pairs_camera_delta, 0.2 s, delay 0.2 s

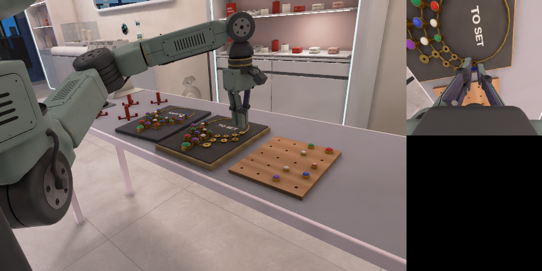R 109 -46 769, 8 91 41, 81 -30 50, 11. Base. Camera 346, -9 -91 -40

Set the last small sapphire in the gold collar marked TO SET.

position x=+1 y=+11 z=+5 rotation rx=+0.0 ry=+0.0 rz=-0.1 grip=-11 | base forward=+0 left=+0 turn_left=+0.0
